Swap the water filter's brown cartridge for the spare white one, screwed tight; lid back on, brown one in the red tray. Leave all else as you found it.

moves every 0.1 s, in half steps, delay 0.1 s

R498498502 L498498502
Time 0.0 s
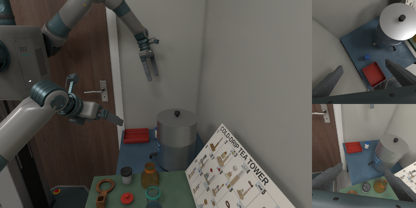C522 R453586411530564570594494466128e377589320 L499576533527596489470497405128e434460492

B499496501
B495485505
B491469510
B488456515
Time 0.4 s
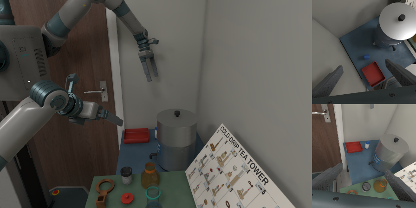C522 R453586410529565570594494467128e377589318 L497577532527596488470497405128e433460490

B486448517
B485446517
B485448517
B488456515
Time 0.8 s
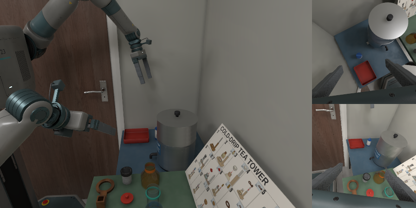C522 R449586392526564572596494471128e378589300 L487576516528596491475498403128e426460474

B491469511
B496485505
hold
hold
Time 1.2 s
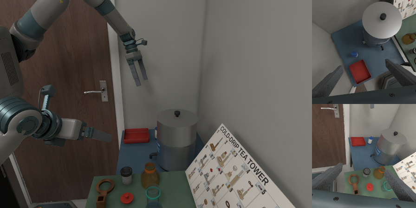C522 R448586384524564573596494474128e380589288 L483576509528596491478498403128e422461464

hold
hold
hold
hold
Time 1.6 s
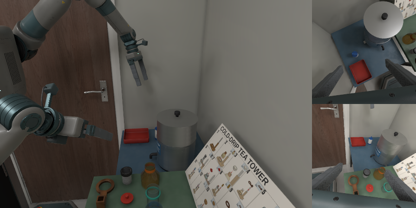C522 R448586385524564573596494474128e380589288 L483577511528596491477497403128e422460464

L497500504
hold
hold
hold
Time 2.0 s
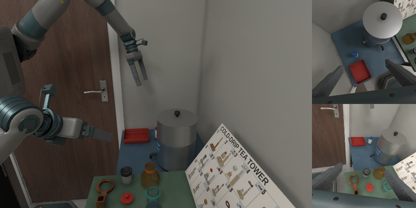C522 R448586385524564573596494474128e379589288 L483577510528596491477497403128e422461463

hold
R499492492496502501496 L507496505500502500486
R505484485492504501483 L524496512500506500471
R513468468483508503500 L552496527500514502500
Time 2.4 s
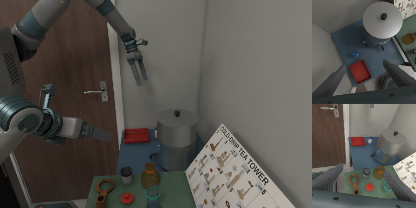C522 R448586384524565572596494473112e380589288 L484576510528596491477498403101e422461464

R520452453475512506485 L579498539501520504485
R525438435466516507500 L599502553509526508500
R529432424462520508486 L611508565517528509486
R530434418460522508500 L616516570529526509500
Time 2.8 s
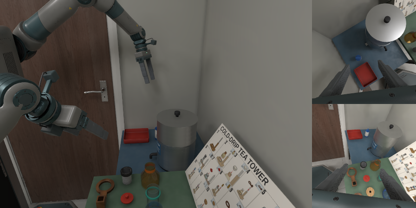C522 R451579377526575561595493468083e387580284 L496576516524597490466499406071e427467470

R528440415460522508488 L616522572538522506500
R528452413461522506500e552402482 L617526568543516499500
R529466411459522505500e535396473 L615528563546512493500
R531486408459522505500e517394468 L614526559547508487500
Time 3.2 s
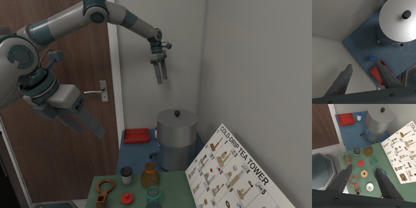C522 R456570363529587540590489459070e397564281 L515580527519598506455515412070e436483474

R532504404459522505500e507408471 L613522553548506481500
R532526402461524504500e498432477 L610516546547504475500
R532542402461524502500e493454483 L607510538543502471500
R532550406461522502500e499470492 L604504531540502466500
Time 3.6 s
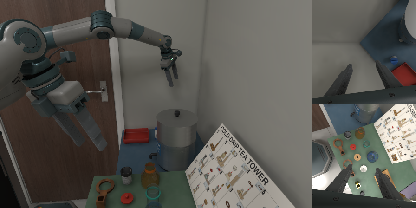C522 R462572348529594516585482451070e399549276 L533584535528591529455540420070e442500474

R528550413464520500500e502488498 L601498529538500464500
R521540433471516501500e504496501 L595496526536500463500
R514528452480512501500e502498500 L587492524537500461500
R506516473488506500500e504498503 L578492521535502461500
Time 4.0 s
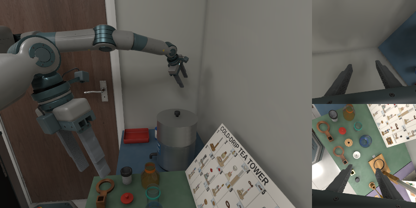C522 R466580334529596496580474446070e398545275 L549584540543577547464562430070e444513473

Re504500503 L568490519535502461500
R498500498 L556490519537502461500
L545490520538502464500
L531492519538502466500
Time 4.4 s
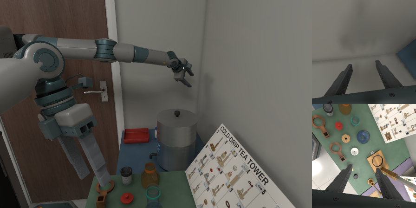C522 R467581332529595492579472446070e398545274 L560583543556557560478580444070e444527472

L521490518540504468500
L510484512541504470500
L503476505543506471500
L499466492543510473500
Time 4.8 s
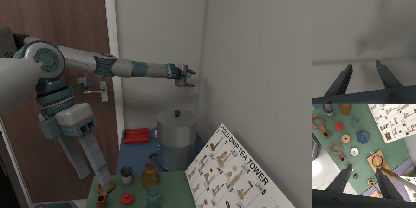C522 R467581332529595492579472446070e398545274 L564582546565534568491592463070e442543470

L497460481543514475500
L499456467542520476500
L499454459540522478500
L500456451539528482500
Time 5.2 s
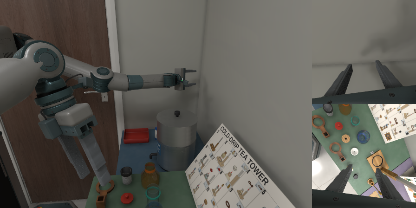C522 R467581332529595492579472446070e398545274 L565577543573509568502599485070e437559467

L498458447539530486500
L499460443538534492500
L498462439537534496500
L499462433537536498500
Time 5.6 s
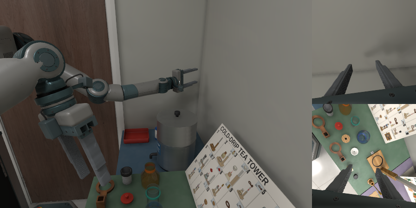C522 R467581332529595492579472446070e398545275 L565572534583492555507600504070e430574466

L497462431535538500500
L498464427534538502500
L497464420534538503500
L494464414534538505500
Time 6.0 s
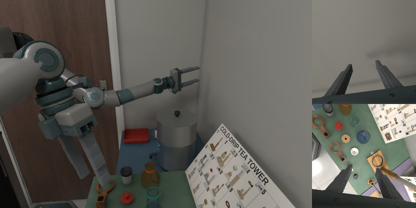C522 R467581332529595492579472446070e398545275 L566567523592484536509597521070e424584469

L492464410531540507500
L489466403531540507500
L488468399531540509500
L485470392531540509500
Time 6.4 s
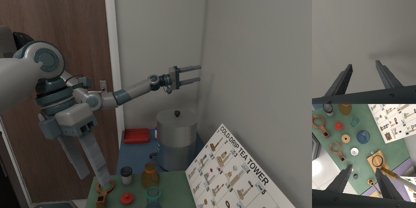C522 R467581332529595492579472446070e398545275 L565562508598484513511593536070e420591473

L482472390529540511500
L477474383528540513500
L473476380528540513500
L470482375528540515500
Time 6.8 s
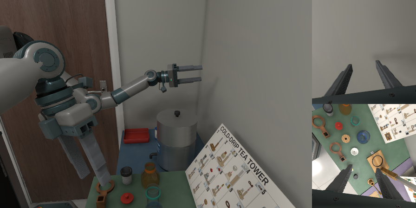C522 R467581332529595492579472446070e398545274 L562558490599490490513587547070e418594477

L466488375526540516500
L460492372525538518500
L454494371527538521500
L448498370527536521500e512484490
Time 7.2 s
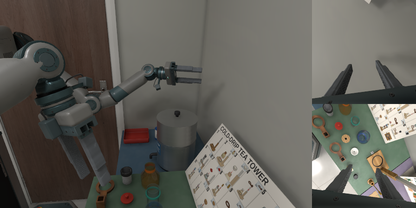C522 R467581332529595492579472446070e398545275 L557557470595502469517581557070e418594479

L444504371529536523500e514482486
L440508371528534525500
L434512372528532527500
L429516373528530527500
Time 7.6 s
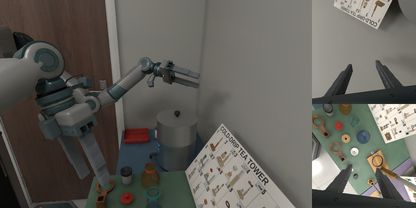C522 R467581332529595492579472446070e398545275 L549559449587520454518573565070e419593476

L423520374530528527500
L421522378532528528500
L416522379532526528500e522468491
L412526382534524528500e524468492
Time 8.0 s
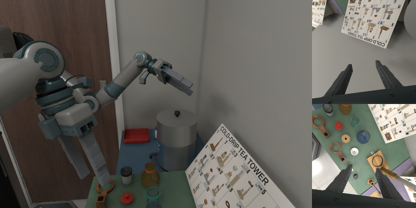C522 R467581332529595492579472446070e398545275 L537562429575540447519564574070e421590472

L409532388536522528500e522466487
L406534392538522526500e526462490
L406536395539520525500e527458486
L407540400541518523500e530452493
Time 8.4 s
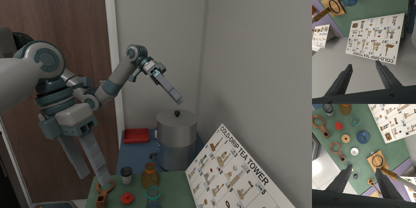C522 R467581332529595492579472446070e398545275 L523567411561560449519552583070e424585470

L408544406541516523500e534446493
L411546413543516521500e534440491
L414550421543516519500e536434492
L420556430544514517500e536428488
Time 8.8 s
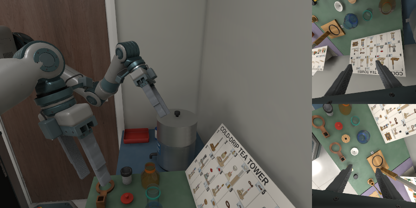C522 R467581332529595492579472446070e398545275 L509574395550577460522534592070e428578469

L427560439544512515500e534426479
L439562452544510513500e529428472
L451558464541508511500e522434465
L465548478533506509500e515446468
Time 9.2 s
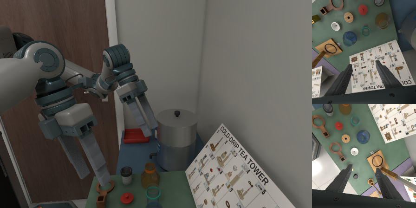C522 R467581332529595492579472446070e398545275 L498584385541588478526512596070e434567466

L479534491523504506500e511458480
L488518498
hold
hold
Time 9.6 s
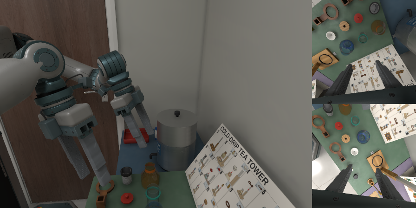C522 R467581332529595492579472446070e398545275 L495590383538592489528500596070e436560463

hold
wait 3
R495496503 L496496501
L493496503
hold
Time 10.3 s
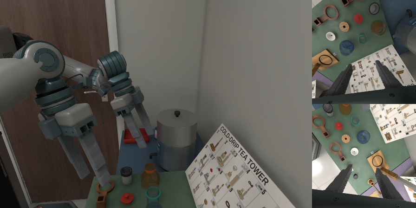C522 R467581332529595492579472446070e398545275 L495590383538592489528500596070e436560463

hold
hold
hold
B502500504
B508502515
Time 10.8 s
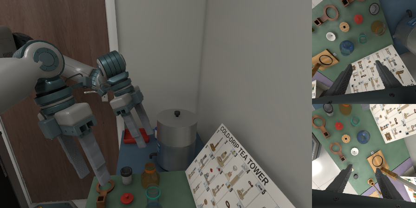C522 R467581332529595492579472446070e398545275 L494590383538592489528500596070e436560463

B516504532
B524506547
B530507560
B534508567
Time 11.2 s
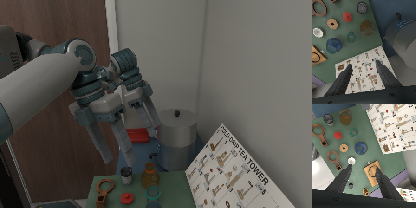C522 R483581350530595495584472455070e417545284 L505590403539592493518500598070e438560474

B535509570
L492494497500500500500 B534509568
B530508562
B525506552
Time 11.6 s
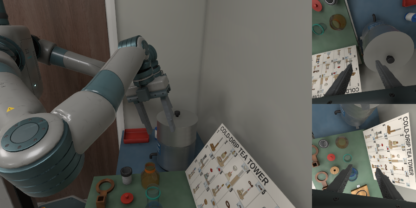C522 R509581388530596501592472472070e456545309 L520590445539592500498500600070e440560501

B518504537
R494496497 L494496497 B510502520
hold
hold
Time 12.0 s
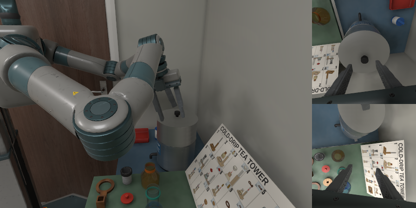C522 R518581407529596503594472481070e476544327 L523590465539592504489500599070e439560515

hold
hold
hold
hold
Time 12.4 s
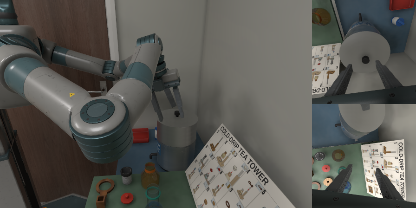C522 R517581406530595504594472481070e476545327 L523590464539592504489500599070e439560515

hold
hold
hold
hold
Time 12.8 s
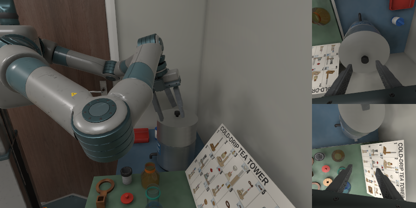C522 R517581407530595504594472481070e476545328 L523590464539592504489500599070e439560515

hold
L498500502500500500492
L505516505
L513534506500500500481
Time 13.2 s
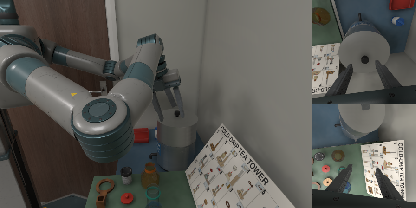C522 R517581407530595504594472481070e476545328 L523590465539592504489500599062e439560515

L525558510
L531574511500500500495
L531572511
L525562508
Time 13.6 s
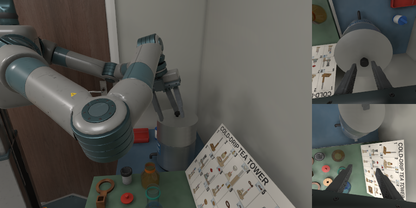C522 R517581407530595504594472481070e476545327 L527599466539592504489500599044e438562514

L517544505
L510532504
L504518503
L502508500500500498497
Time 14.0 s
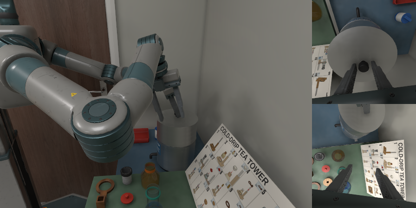C522 R517581407530595504594472481070e476545327 L531607467539592505489500599044e437565512

hold
L498498500500500500460
hold
hold
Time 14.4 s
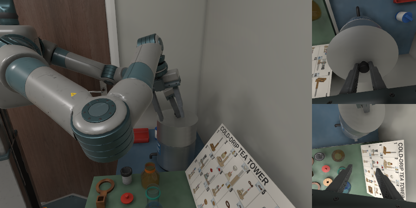C522 R517581407530595504594472481070e476545327 L531608466539592505489500599029e437565512

L496498501
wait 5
L495498503
hold
hold
hold
L496492501
L496480501
R498498512502504500500 L497450504
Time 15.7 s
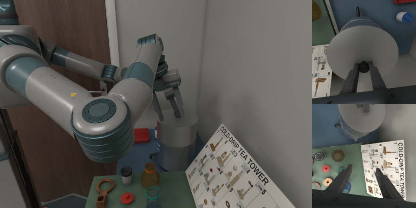C522 R517581407530595504594472481070e476545327 L531608466539592505489500599029e437565512

R500496524502510502500e518498523 L498416510
R504496549505518507500e535492546 L505392531498496498500
R510498573506528511500e550480567 L513386559500494498500
R515500594508536513500e559472585 L522392589500490500500
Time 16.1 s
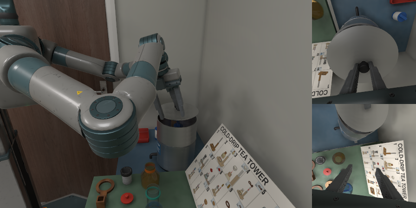C522 R518581411528596503593474475070e479544330 L531596469539592505488500599029e439560513

R519502608508542515500e563464597 L525402605500488500500
R518506612508544515500e560466605 L528408616500486500500
R518514614508546515500e554474606 L528408616500486500500
R517522608508546513500e545492609 L528408616500486498500
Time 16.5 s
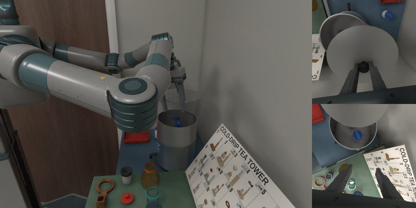C522 R522582428520598502587484453070e488540345 L536581485538592507482500598029e441550520

R516532604506546513500e537510607 L528408616500486498500
R514540600506546513500 L528410616500486498500
R515548598504546515500 L527408618500486498500
R513556595504548515500 L526406616500484498500
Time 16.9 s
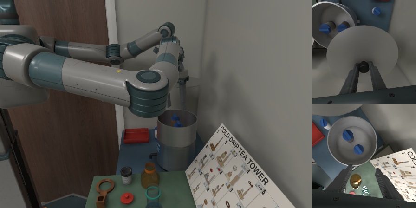C522 R525587444512599501573492432070e495539361 L542567503538592510474500597029e442538525

R513560593502548512500 L520402611500484498500
R512560589502546512500 L512392601502484498500
R511556583500540510500 L502382587502486498500
R507544566501532508500 L487370567502486498500
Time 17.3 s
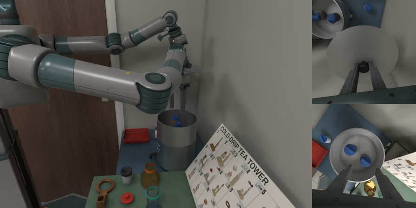C522 R528597459503600500554498416070e498545377 L546552521537592513466500594029e443524527

R504532547501522506500 L474368546500486498500
R502516527502514502500 L469386529500488498500
L471412518
L480446509
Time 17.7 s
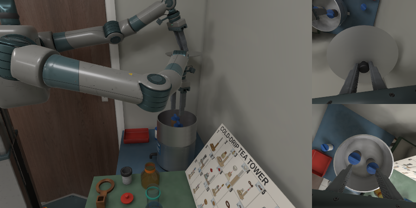C522 R529603466499600500543500410070e498548387 L543533528536592516460500592029e442509526

L487472504500498500500
hold
hold
hold
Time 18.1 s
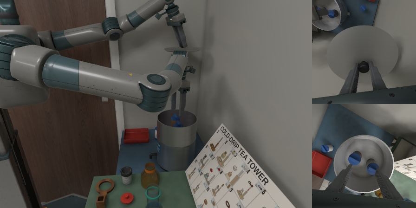C522 R529603466500600500542500409070e498548388 L542528529536592516459500591029e441504526

hold
hold
hold
L492498501
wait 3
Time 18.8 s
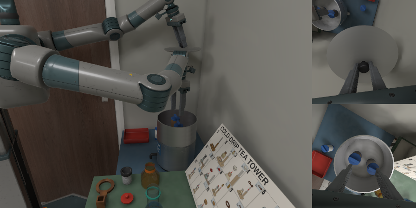C522 R529603466500600500542500409070e498548388 L542529529536592516459500591029e441504526

R495510519500506500497 L492496499
R494526538500514500493
R491550555498526500500
R492568563498532500497
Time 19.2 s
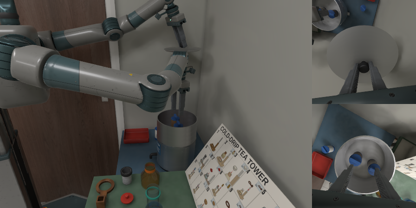C522 R529604468500600500540500408063e498549390 L542528529536592516459500591029e441505527

R492580549500534500500
R493582529500532498500
R496572510500528498500
R496556501500520498500
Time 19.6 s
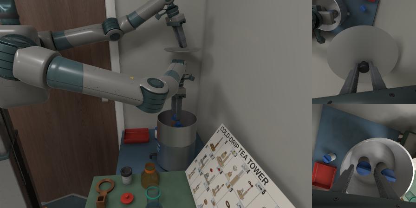C522 R529616476499600500523500403060e496555398 L542529529536592516459500591029e441505527

R496534499500512498500
hold
hold
R498498502500502500460
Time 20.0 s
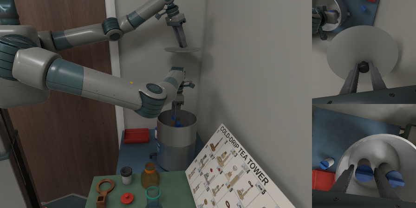C522 R528624476500600500514500401060e495559398 L542528529536592516459500591029e441505526

R498498502500500500460
R498496500500500500460
R497496504502500500490
R498496502502500500490
